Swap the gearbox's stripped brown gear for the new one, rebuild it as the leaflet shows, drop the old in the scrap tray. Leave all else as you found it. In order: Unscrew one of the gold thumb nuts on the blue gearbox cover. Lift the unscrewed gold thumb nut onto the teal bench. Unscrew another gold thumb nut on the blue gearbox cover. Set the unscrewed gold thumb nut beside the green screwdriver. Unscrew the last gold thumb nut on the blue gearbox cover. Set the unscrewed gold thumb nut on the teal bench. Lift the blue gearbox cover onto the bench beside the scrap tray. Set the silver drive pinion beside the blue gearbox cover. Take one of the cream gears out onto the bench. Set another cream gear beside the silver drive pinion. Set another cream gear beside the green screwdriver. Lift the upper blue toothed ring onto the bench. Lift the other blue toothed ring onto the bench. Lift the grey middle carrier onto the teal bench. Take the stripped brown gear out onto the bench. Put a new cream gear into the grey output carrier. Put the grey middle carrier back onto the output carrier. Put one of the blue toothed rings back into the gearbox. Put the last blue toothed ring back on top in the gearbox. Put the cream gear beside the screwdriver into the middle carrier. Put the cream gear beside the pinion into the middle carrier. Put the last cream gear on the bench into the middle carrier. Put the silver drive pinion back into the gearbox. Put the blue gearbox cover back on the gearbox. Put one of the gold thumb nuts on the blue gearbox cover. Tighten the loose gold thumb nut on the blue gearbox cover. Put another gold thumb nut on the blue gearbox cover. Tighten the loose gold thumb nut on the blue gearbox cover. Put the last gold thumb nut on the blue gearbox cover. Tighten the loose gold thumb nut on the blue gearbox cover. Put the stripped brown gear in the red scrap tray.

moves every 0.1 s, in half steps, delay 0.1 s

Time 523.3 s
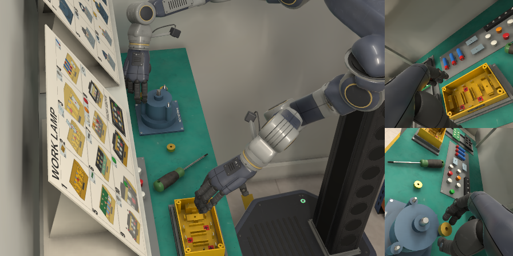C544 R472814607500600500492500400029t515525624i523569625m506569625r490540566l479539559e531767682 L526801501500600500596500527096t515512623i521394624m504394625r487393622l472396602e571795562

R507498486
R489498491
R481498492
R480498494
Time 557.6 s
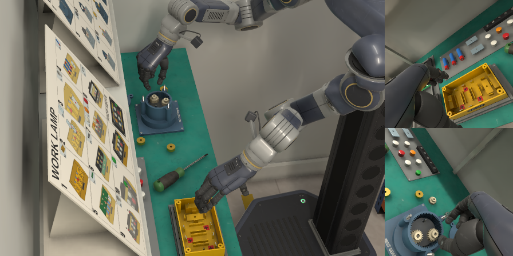C544 R481809613500600500421500439013t515528624i515566625m506544574r490540566l478539560e552791677 L526801501500600500596500527096t515512623i521394624m504394625r487393622l472396602e571795562

hold
R502514501500498500500t500501500i500498500e506500502
R500530500t501506499i501494499m500500498r500500498l501501498e514506500
R501536498500498500500t500501500i500499500m500500501r500500501l501500500
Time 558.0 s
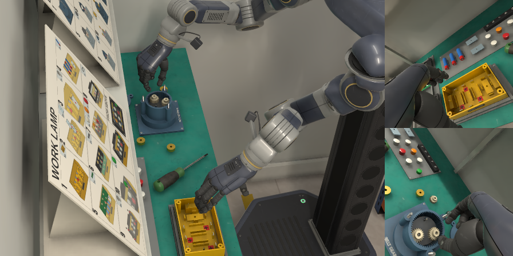C544 R480812613500600500422500438012t515528624i515566625m506544574r490540566l478539560e553791677 L526801501500600500596500527096t515512623i521394624m504394625r487393622l472396602e571794562

R503536499500498500500t501505499i501495499m500500499r500500499l500500499
R503532499t500499500i500501500m500500501r500500501l500500501
R501526498t500503499i500496499m500500499r500500499l500500499
R503516499t500499501i499501501m500500501r500500501l500500501
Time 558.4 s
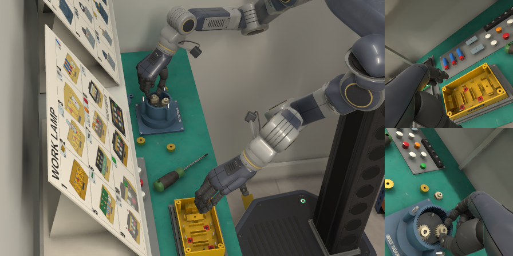C544 R480819613500600500422500437007t515531623i516562625m506544573r490540565l479539559e557794676 L526801501500600500596500527096t515512623i521394624m504394625r487393622l472396602e571794562

Rt500501500i500498500r500501500l501500500
Rt500503500i500497499m500500498r500501498l500501498
Rm500500497r500500497l501500497
Rt500502500i500498500r500500497
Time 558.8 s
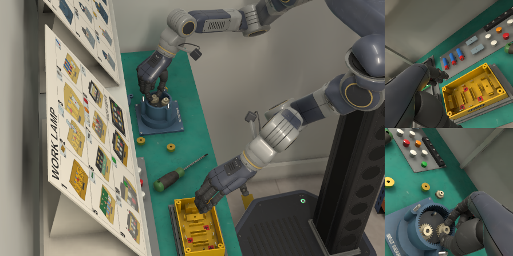C544 R481821613500600500422500437004t515533624i516560624m506544573r490541564l479540558e558794675 L526801501500600500596500527096t515512623i521394624m504394625r487393622l472396602e571794562

Rm500500497r500500497l500500498
R501496498m500500497
R501484498t500502499i500497499
R503468499t500503499l500501499
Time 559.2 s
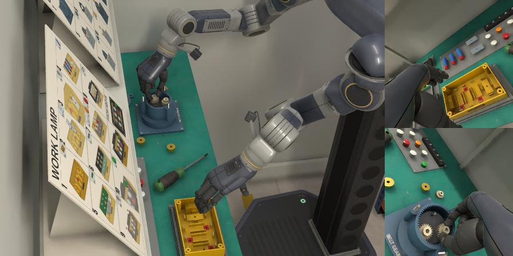C544 R480820613500600500422500437004t515533624i516560625m507544569r490541561l479540556e558794675 L526801501500600500596500527096t515512623i521394624m504394625r487393622l472396602e571794562

R503458499
R503456499
R501466498
R497476498500502500500
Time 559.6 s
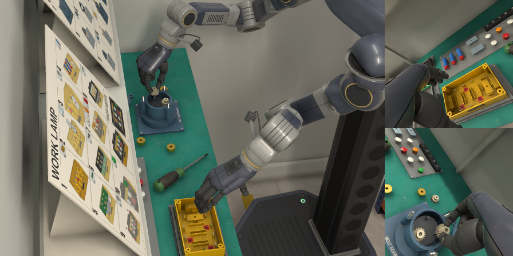C544 R481813613500600500422500437003t515533624i516559625m507544568r490541561l478540555e554792677 L526801501500600500596500527096t515512623i521394624m504394625r487393622l472396602e571794562

R484478487500508500500
R467478478500514500500e453478495
R452488468500518500500e443478484
R440500460499522502500e441482470
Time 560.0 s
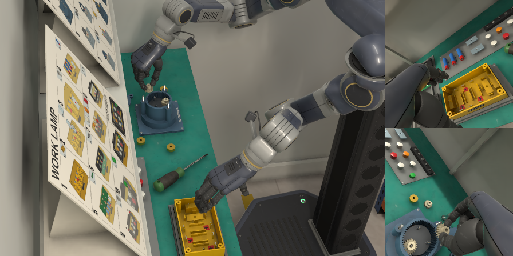C544 R475807610501600500418501443003t515533624i516559625m507544568r490541561l478540555e547788676 L526801501500600500596500527096t515512623i521394624m504394625r487393622l472396602e571794562

R432512455499524502500e440486460
R428522452502526501500e440486453
R430542454502528501500t501504500e451492448
R437562458501528503500t501504499i501496499m500500499r500501499l501500499e466502446
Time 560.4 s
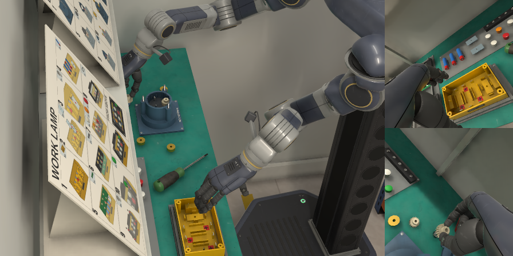C544 R460811600501600500409501459003t515533624i516559625m507544568r490541561l478540555e534784668 L526801501500600500596500527096t515512623i521394624m504394625r487393622l472396602e571795562

R458574472501522503500t501505499m500500498r500501498e487514458
R480578487499514502500t501505499i501495499l500500498e504520472
R495564497499508502500m500500498r500501498e513520484
R501542498501506503500m500501498l500501499e511514491
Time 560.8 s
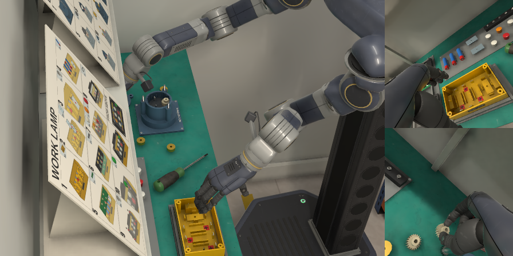C544 R452825595501600500404501472003t516534624i516559625m507544567r490542559l479541554e530786659 L526801500500600500596500527096t515512623i521394624m504394625r487393622l472396602e571795562

R503520499t500506498i500494498
hold
hold
hold
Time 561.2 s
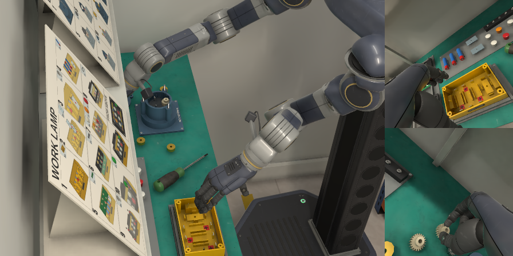C544 R451831595500600500403500475003t515534624i516559625m507545565r490542558l478541553e531788658 L526801501500600500596500527096t515512623i521394624m504394625r487393622l472396602e571794562

R503508499503500502500
R506516499508500503500
R504516498
R503514499
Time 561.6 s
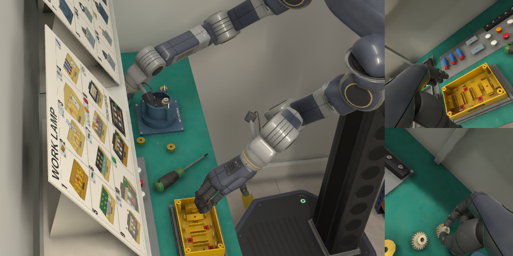C544 R452833595499600503403500475003t515534624i516559625m507545565r490542558l478541553e532789657 L526801501500600500596500527096t515512623i521394624m504394625r487393622l472396602e571795562

R503508499
R503502499502500501500
hold
hold
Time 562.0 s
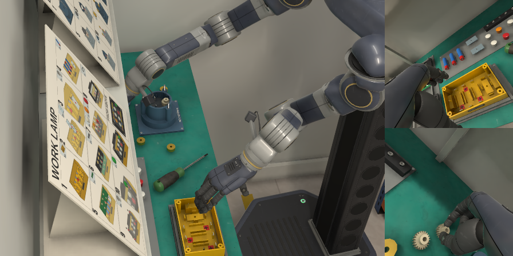C544 R452835595499600504403500475003t515534624i516559625m507545565r490542558l478541553e532789657 L526801501500600500596500527096t515512623i521394624m504394625r487393622l472396602e571794562

Rt501504499i501496499r500500499
R502498501500502500500t500501500i500499500
R502496501t500499500i500501500r500500501
R501494498500498500500t500498500i500502500r500500501
R501488498t500497500i500503500
R502480501t500497500i499504500
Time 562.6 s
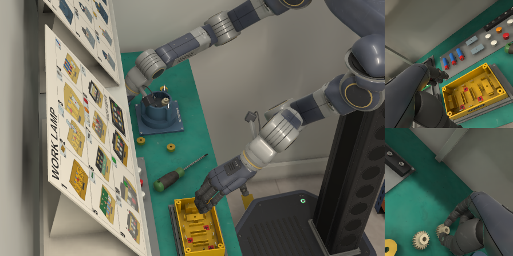C544 R452835595499600504403500475005t515533624i516560625m507545565r490542558l478541553e532789657 L526801501500600500596500527096t515512623i521394624m504394625r487393622l472396602e571795562

R503476499500496500500t500497500m500500502r500499501l500499501
R504472501500492500500t500497500i499503500m500501503r500498503l500498503
R509458504500484500500m500499506r500498504l500499503
R516444506498474499500i500502500r500498503l500500503e495480530
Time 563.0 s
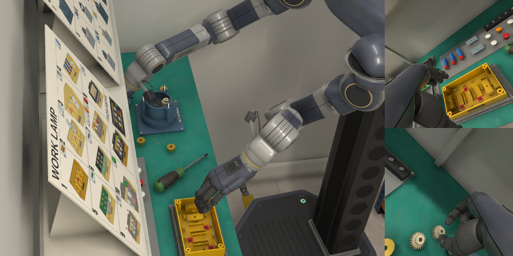C544 R452830595498600504404500471010t515529624i515564625m507545566r490541560l478540554e531788658 L526801501500600500596500527096t515512623i521394624m504394625r487393622l472396602e571794562

R522442507498466499500r500499503l500500503e498478535
R529450510498464499500t500499500m499500502r500500502l500500502e504482534
R533458512498464499500m499500502r500500502
R534466513498464499500r500500502l501500501
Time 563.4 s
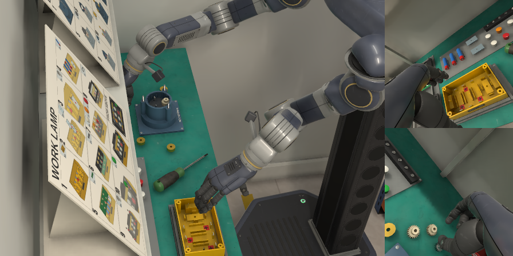C544 R456819597498600503413500450012t515528624i515566625m507544571r490539564l478540558e531784665 L526801501500600500596500527096t515512623i521394624m504394625r487393622l472396602e571794562

R537472513498462499500m500500502r500500502
R539478514498462499500m500500502r500501501
R541480515501464498500l500499501
R541482515501464498500
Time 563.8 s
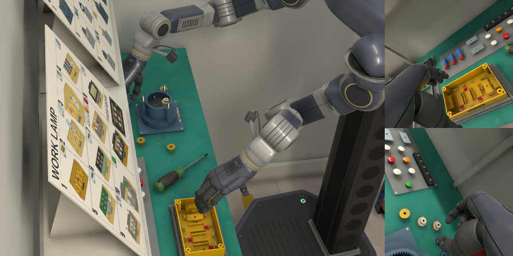C544 R463813599497600502428499430013t515528624i515567625m506544573r490539566l479540559e535783671 L526801501500600500596500527096t515512623i521394624m504394625r487393622l472396602e571794562

R541484515499462497500
R541482515498462499500e507488522
R540482512498464499500
R541484515499464497500
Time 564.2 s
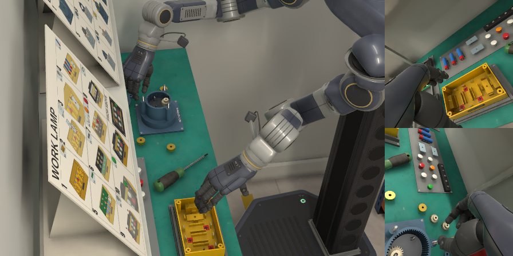C544 R472809603498600501454499411013t515528624i515567625m506544574r490540566l479539559e538781676 L526801501500600500596500527096t515512623i521394624m504394625r487393622l472396602e571794562

R541484515501464498500
R540486512501464498500
R539490514499464497500
R537494513499462497500
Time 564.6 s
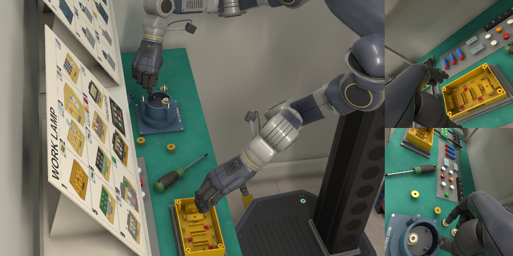C544 R481806606498600500479500402013t515528624i515567625m506544574r490540566l479539559e539780679 L526801501500600500596500527096t515512623i521394624m504394625r487393622l472396602e571795562

R536502512501462498500
R531510511501466498500
R522518507501474498500e499496502
R513520502500482500500
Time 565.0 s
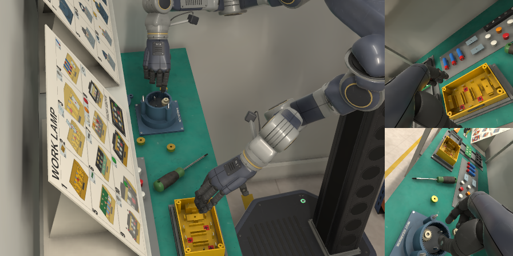C544 R488806609499600500507500400013t515528624i515567625m506544574r490540566l479539559e540780680 L526801501500600500596500527096t515512623i521394624m504394625r487393622l472396602e571795562

R507514500
hold
R503498499501500498500
hold
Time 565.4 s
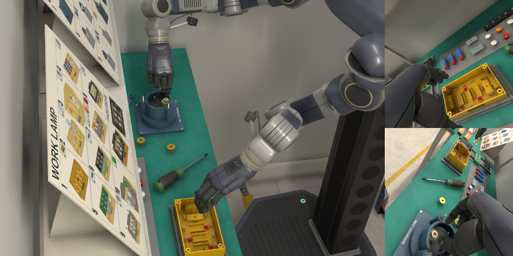C544 R489810610499600500515500401013t515528624i515567625m506544574r490540566l479539559e540780680 L526801501500600500596500527096t515512623i521394624m504394625r487393622l472396602e571794562

R501498498500500500500
R501502498t500503500i500497500
R501514498t500502500i500498500
R502528501500498500500t501506499i501494499m500500497r500500497l501500498
